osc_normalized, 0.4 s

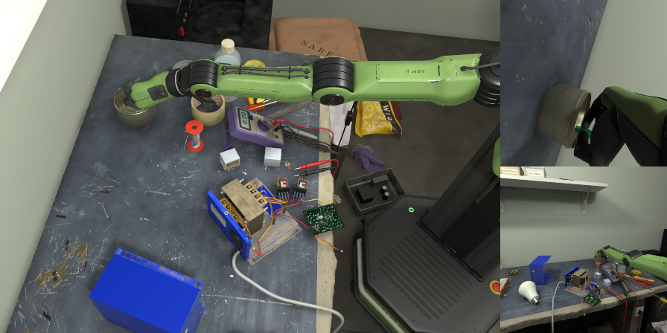R 609 -767 827, -2 -88 -48, 100 2 -7, 0, tips 18 35 106, 19 56 108, 6 44 66, -10 34 99. Camera 946 13 1737, -38 -39 -84, -77 64 5

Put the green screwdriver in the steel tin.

[-0.004, 0.006, -0.028, 0.001, -0.006, 0.009, 1.00, 0.000, 0.000, 0.000, 0.000, 0.000, 0.000, 0.000, 0.000, 0.000, 0.000, 0.000, 0.000]
